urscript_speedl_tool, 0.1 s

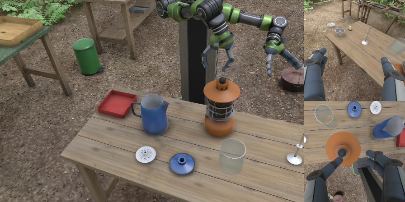R 195 648 913, -17 98 -11, -91 -12 40, 56, tips 0 -37 146, 12 36 147, -12 36 147. L 530 765 1005, 21 51 -83, -96 -3 -27, 126, tips 0 75 145, 12 -74 147, -12 -74 147. Base. Camera 1002, -7 66 74, 99 11 0

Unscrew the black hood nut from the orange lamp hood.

speedl(in_tool([-0.013, -0.076, 0.015, -0.05, -0.31, 0.44]), a=5) # right
rq_move(182) # right
set_thumb([0.000, 0.167, -0.040]) # right
set_index([0.000, -0.136, -0.020]) # right
set_middle([0.000, -0.136, -0.020]) # right
speedl(in_tool([-0.057, 0.237, 0.004, -0.77, 0.41, 0.32]), a=5) # left
rq_move(0) # left
set_thumb([0.000, 0.000, 0.000]) # left
set_index([0.000, 0.000, 0.000]) # left
set_middle([0.000, 0.000, 0.000]) # left
set_base([0.000, 0.000, 0.00])
